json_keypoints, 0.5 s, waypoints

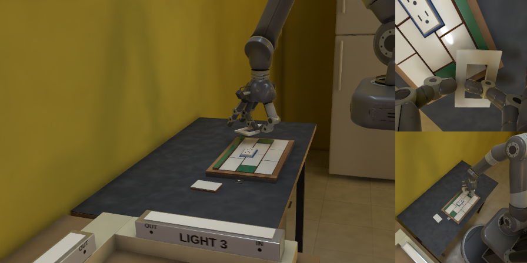R 478 -102 57, 3 -1 -100, 89 -46 3, 11, tips 0 -19 158, 30 113 166, 0 15 160, -30 117 164. Base. Camera 50 1175 462, 44 -85 -29, -89 -45 -5
{"arm": {"points": [474.3, -100.6, 176.9, 464.3, -95.3, 56.5, 491.4, -109.3, 57.5], "thumb": [0.0, -18.6, 157.7], "index": [30.3, 113.3, 166.4], "middle": [0.0, 15.2, 160.3], "ring": [-30.3, 116.9, 163.8]}, "base": [0.0, 0.0, 0.000]}

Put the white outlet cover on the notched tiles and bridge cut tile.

{"arm": {"points": [440.8, 13.6, 167.9, 435.6, 12.7, 47.6, 455.6, 13.7, 48.4], "thumb": [0.0, -16.7, 156.9], "index": [30.3, 113.5, 166.2], "middle": [0.0, 11.3, 158.3], "ring": [-30.3, 117.1, 163.8]}}
